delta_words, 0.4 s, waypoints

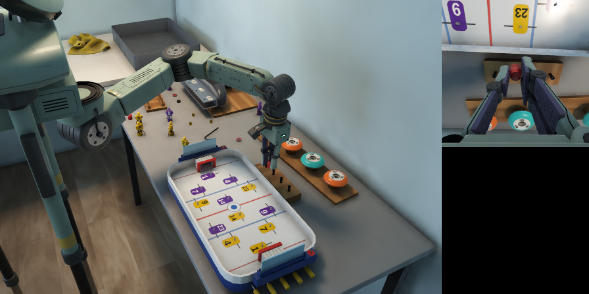R 154 722 926, -1 100 0, -47 -1 88, 16. Base. Camera 1608, 0 59 81, 100 0 0

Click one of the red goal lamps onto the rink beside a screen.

R right 37 up 27 near 149 cw 1 close 16 B500500500
